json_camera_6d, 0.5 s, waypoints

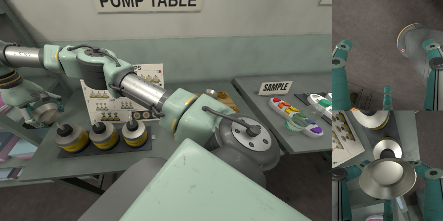R -455 20 468, -1 67 74, -69 53 -49, 69, tips 0 -44 146, 36 22 146, -36 23 146. L -457 399 150, 0 67 74, 35 -69 63, 142, tips 0 82 147, 71 -41 147, -71 -41 147. Base. Head -50 48. Camera 569, 0 -67 -74
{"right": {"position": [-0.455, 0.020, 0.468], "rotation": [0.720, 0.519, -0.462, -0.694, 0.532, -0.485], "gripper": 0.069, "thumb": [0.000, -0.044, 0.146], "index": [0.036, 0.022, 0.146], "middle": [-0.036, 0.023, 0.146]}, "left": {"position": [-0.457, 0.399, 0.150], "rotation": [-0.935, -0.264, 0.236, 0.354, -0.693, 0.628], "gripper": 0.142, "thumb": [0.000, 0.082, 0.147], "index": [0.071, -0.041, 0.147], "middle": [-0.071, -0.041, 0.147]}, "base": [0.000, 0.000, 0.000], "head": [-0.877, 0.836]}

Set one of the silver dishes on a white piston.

{"right": {"position": [-0.453, 0.024, 0.474], "rotation": [0.720, 0.519, -0.461, -0.690, 0.459, -0.560], "gripper": 0.054, "thumb": [0.000, -0.041, 0.145], "index": [0.020, 0.018, 0.143], "middle": [-0.020, 0.019, 0.143]}, "left": {"position": [-0.457, 0.400, 0.150], "rotation": [-0.935, -0.263, 0.236, 0.354, -0.693, 0.628], "gripper": 0.142, "thumb": [0.000, 0.082, 0.147], "index": [0.071, -0.041, 0.147], "middle": [-0.071, -0.041, 0.147]}, "base": [0.000, 0.000, 0.000], "head": [-0.877, 0.836]}
